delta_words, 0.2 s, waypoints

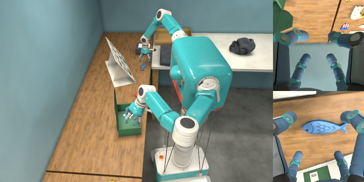R 37 1197 1763, 0 100 0, -83 0 -55, 90, tips 0 -51 123, 52 0 123, 0 52 123, -52 0 123. L -67 935 799, -42 91 -5, 61 25 -75, 46, tips 0 29 123, 30 0 123, 0 -30 123, -30 0 123. Base. Camera 2102, -3 67 74, 100 4 0

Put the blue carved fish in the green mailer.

R left 17 down 29 away 4 ccw 1 open 1t500500500i501500500r500500500 L left 1 open 1t500499500i500500500m500500499r500500500 B500500500
